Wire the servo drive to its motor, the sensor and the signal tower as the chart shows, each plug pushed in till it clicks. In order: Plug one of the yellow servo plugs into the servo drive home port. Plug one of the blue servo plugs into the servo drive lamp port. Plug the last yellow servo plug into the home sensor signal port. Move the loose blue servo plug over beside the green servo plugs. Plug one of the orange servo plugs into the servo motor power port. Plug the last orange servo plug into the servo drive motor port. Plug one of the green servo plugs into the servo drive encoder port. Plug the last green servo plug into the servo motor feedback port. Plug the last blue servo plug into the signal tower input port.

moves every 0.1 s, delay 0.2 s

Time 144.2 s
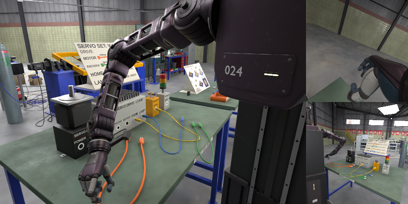C518 R466598350532591473481478404024t513514590i513565591m505536562r492534555l482533550e471509418

R501501551511467496500
R501501552511468498500
R500502554511468499500
R499504557510468501500
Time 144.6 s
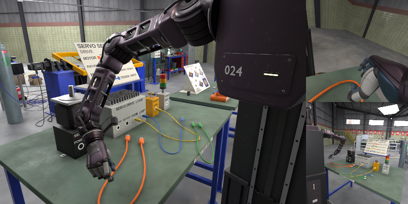C518 R468598372543590502523491403024t513514590i513565591m505536562r492534555l482533550e469507417

R498505559509468502500
R498507560507469503500
R498507560506470503500
R497508559505472504500
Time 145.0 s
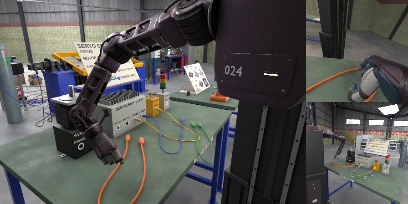C518 R468599395535589529561502420024t513514590i513565591m505536562r492534555l482533550e469507417

R497508559504472504500
R497508558504473505500
R497508559503473505500
R497509559503473506500
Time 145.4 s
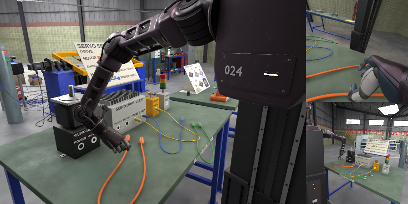C518 R467602419518588545585509448024t513514590i513565591m505536562r492534555l482533550e470507419

R497508559502473505500
R497507551502476505500
R498505541501480504500
R499504524500488503500
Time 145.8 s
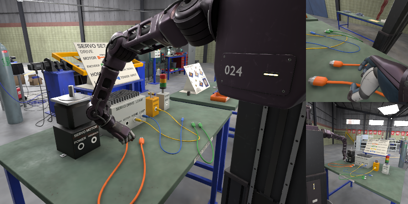C518 R465605443496587550597515481024t513514590i513565591m505536562r492534555l482533550e473506421

R499501509500495502500
hold
hold
hold
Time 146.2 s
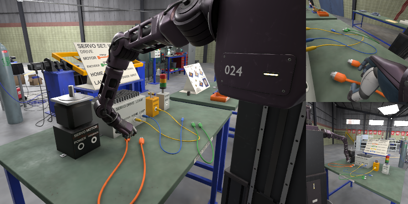C518 R465607452486586549598519494024t513514590i513565591m505536562r492534555l482533550e474506422

R500500499
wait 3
R501504507500498500500i500499500
R501510517500497500500
R501516527500497500500t500503500i500497499
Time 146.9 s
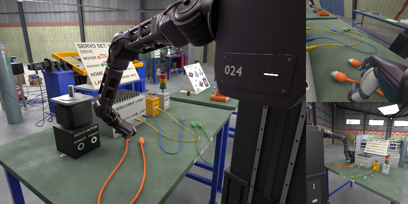C518 R465607452486586549598519495024t513514590i513565591m505536562r492534555l482533550e474506422

R501521529500497500500t500500501i500499500
R501523522501497501500t500503500i500497500
R501522512t500499500i500501500
R501518504t500500499i500501500
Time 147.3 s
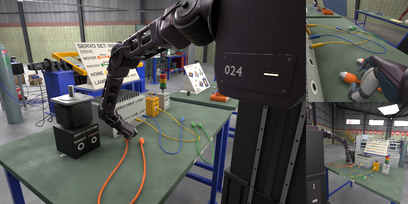C518 R465614462484586548598519498022t513515591i514563591m505536562r492534555l482533550e474514420

R501513500500499500500t500499500
R501507499
hold
hold
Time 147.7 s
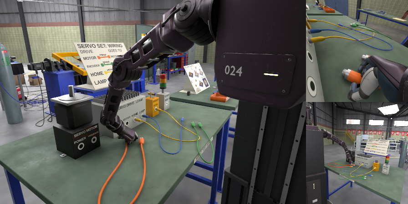C518 R465621464483586548598519500022t513515590i514563591m505536562r492534555l482533550e476525415

Rm500501501
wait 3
Rt500501500
hold
hold
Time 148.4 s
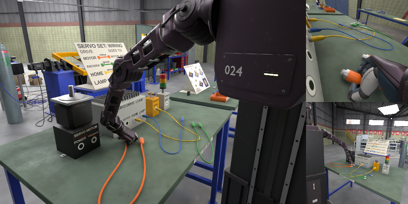C518 R465621464483586548598519500023t514515591i514563591m505537562r492534555l482533550e476525415

R499499499m499499501
R498499500
R498499500
hold
Rm500500499
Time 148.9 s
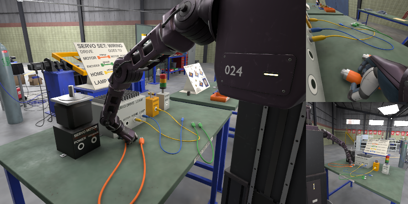C518 R464621465483586548598519500022t514515591i514563591m505536563r492534555l482533550e476526415

hold
Ri500495501m501500499
Ri500495500
Ri501495500
